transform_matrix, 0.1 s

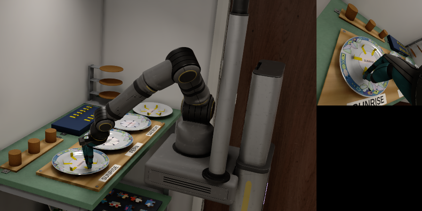R 380 183 28, -11 9 -99, 78 -61 -14, 0, tips 13 35 105, 14 45 106, 5 37 59. Base. Camera -238 1326 731, 30 -89 -34, -94 -34 8
matrix: 0.612 0.783 -0.109 0.380 0.791 -0.606 0.085 0.183 0.000 -0.138 -0.990 0.028; gripper: 0.000; thumb: 0.013 0.035 0.105; index: 0.014 0.045 0.106; middle: 0.005 0.037 0.059
base: 0.000 0.000 0.000

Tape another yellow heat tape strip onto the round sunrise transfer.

matrix: 0.611 0.784 -0.110 0.378 0.791 -0.605 0.087 0.184 0.001 -0.140 -0.990 0.023; thumb: 0.013 0.040 0.103; index: 0.014 0.040 0.105
